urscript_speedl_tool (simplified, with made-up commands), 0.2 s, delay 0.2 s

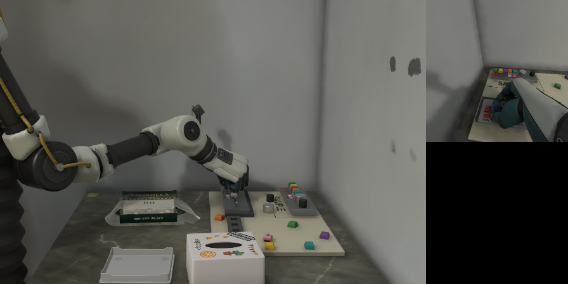R 55 368 1313, 8 81 58, 99 0 -15, 5, tips 15 31 125, 16 58 126, 6 44 71, -10 41 63, -22 39 57. Camera 411, 0 19 98, 100 -1 0

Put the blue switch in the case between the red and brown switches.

speedl(in_tool([0.000, 0.000, -0.004, 0.00, 0.00, 0.00]), a=5)
rq_move(247)
set_thumb([0.001, -0.011, 0.004])
set_index([-0.005, 0.008, 0.007])
set_middle([0.000, 0.000, 0.000])
set_ring([0.000, 0.000, 0.000])
set_little([-0.001, 0.000, -0.005])
